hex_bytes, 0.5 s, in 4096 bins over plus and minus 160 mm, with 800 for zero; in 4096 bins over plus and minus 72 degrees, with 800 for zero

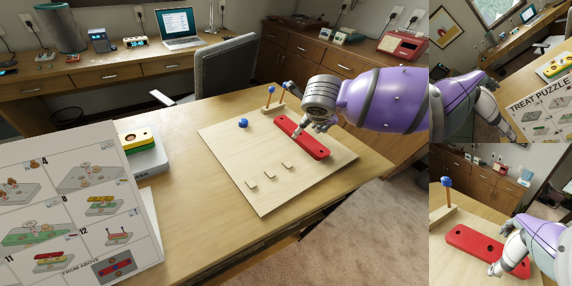R 301 390 437, -8 98 19, 90 -1 43, 77, tips 15 1 124, 24 93 125, 6 93 125, -10 41 66. L -512 92 44, 0 100 0, 46 0 -89, 96, tips 15 12 123, 21 -106 124, 4 -106 125, -13 -107 122. Base. Head -27 45. Camera 439, 0 71 70, 100 0 0

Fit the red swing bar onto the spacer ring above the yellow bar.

7F27FA89280B7FD7FB4D980183D7FD8037BB8018007BE800800800800800800800800800800000800800800800800800800800800800800800800800800800800
